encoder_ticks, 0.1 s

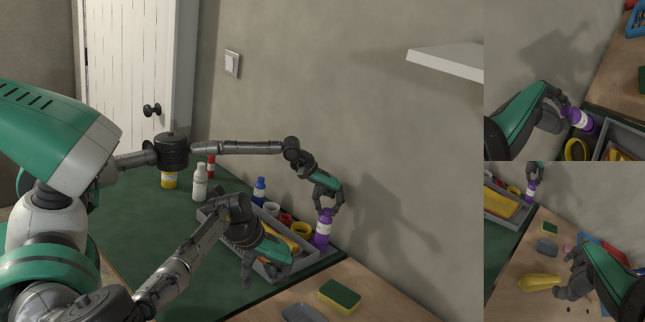R joints -19 126 52 124 96 -62 54, 460 -149 220, 0 0 -100, 98 19 0, 38, tips 15 10 124, 15 83 125, 6 43 75, -10 40 66, -21 39 59. L joints 102 26 -84 44 85 -52 5, 769 204 140, 13 -6 -99, -96 23 -14, 18, tips 14 -28 125, 24 -61 126, 6 -60 125, -10 -42 56, -22 -42 51. Torso joints 223. Base. Camera 170 -845 850, 26 86 -44, 96 -24 11
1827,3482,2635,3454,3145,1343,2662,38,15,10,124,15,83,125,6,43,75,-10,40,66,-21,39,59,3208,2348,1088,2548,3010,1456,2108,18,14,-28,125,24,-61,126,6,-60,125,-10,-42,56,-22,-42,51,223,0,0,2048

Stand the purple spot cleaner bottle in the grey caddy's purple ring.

1827,3482,2635,3454,3145,1343,2662,37,15,11,124,15,83,125,6,43,75,-10,40,66,-21,39,60,3193,2355,1087,2563,3001,1471,2118,3,17,-46,120,22,-50,122,5,-54,122,-11,-42,56,-22,-42,51,223,0,0,2048
